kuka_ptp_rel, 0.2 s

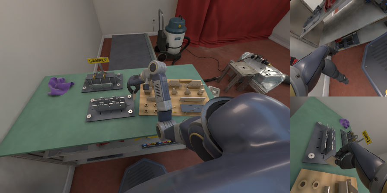R joints 4 29 10 96 32 -101 -48, 512 -175 992, 6 6 -100, 67 74 9, 0, tips 15 41 124, 24 54 125, 6 55 125, -10 43 56, -22 42 51. L joints -26 -31 8 37 17 30 4, 92 271 522, 0 0 -100, -100 0 0, 96, tips 15 12 123, 21 -106 124, 4 -106 125, -13 -107 122, -28 -104 102. Torso joints 651. Base. Head -28 52. Camera 98 -35 1504, 54 -29 -79, -47 -88 0

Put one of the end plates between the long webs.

R: PTP_REL {A1 -0.86, A2 2.00, A3 -1.52, A4 -3.69, A5 2.44, A6 -1.34, A7 -4.23}
